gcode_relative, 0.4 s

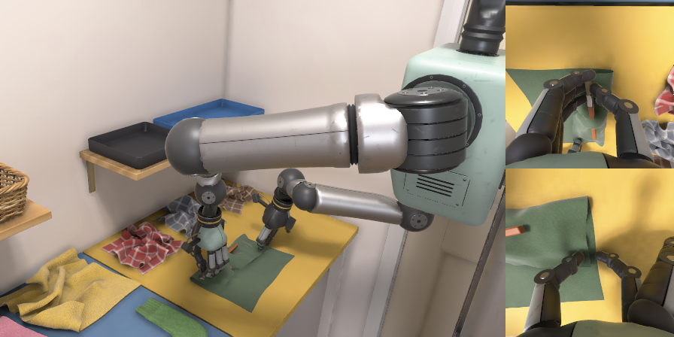R 490 -119 819, 26 0 -97, 0 -100 0, 16, tips 0 -18 145, 23 103 129, 0 16 146, -23 103 129. L 524 123 845, 1 0 -100, 100 -7 1, 2, tips 0 8 144, 23 -1 144, 0 -11 147, -23 -9 146. Base. Camera -24 854 1549, 47 -79 -41, -84 -54 8

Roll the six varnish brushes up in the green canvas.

T1 G91 G1 X0.0 Y0.0 Z0.0 A0.0 B0.0 C0.0 S18.7
T2 G91 G1 X-0.4 Y22.0 Z1.4 A0.0 B0.0 C0.0 S0.0
